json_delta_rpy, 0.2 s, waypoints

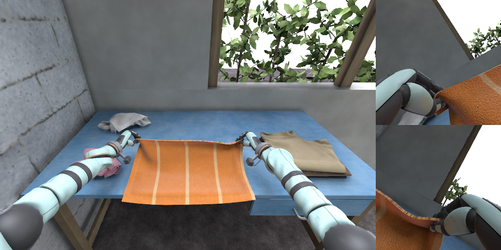R 781 -219 915, 61 41 -68, 74 0 67, 0, tips 14 39 105, 19 44 106, 3 41 105. L 788 218 916, 61 -41 -68, -74 0 -67, 0, tips 11 -38 103, 19 -45 105, 3 -43 104. Base. Head 0 24. Camera 158 0 1387, 85 0 -53, 0 -100 0

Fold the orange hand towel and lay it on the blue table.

{"right": {"position": {"x": -0.1, "y": -0.2, "z": -0.1}, "rotation": {"roll": 0.0, "pitch": 0.1, "yaw": 0.0}, "thumb": {"thumb_x": 5.9, "thumb_y": 40.2, "thumb_z": -29.0}, "index": {"index_x": -5.5, "index_y": -31.0, "index_z": -19.6}, "middle": {"middle_x": 1.9, "middle_y": -14.7, "middle_z": -9.1}}, "left": {"position": {"x": 0.2, "y": -0.4, "z": 0.0}, "thumb": {"thumb_x": 8.3, "thumb_y": -34.3, "thumb_z": -24.6}, "index": {"index_x": -3.8, "index_y": 25.7, "index_z": -15.8}, "middle": {"middle_x": 2.0, "middle_y": 11.7, "middle_z": -6.8}}, "base": {"forward": -0.1, "left": 0.0, "turn_left": 0.0}}
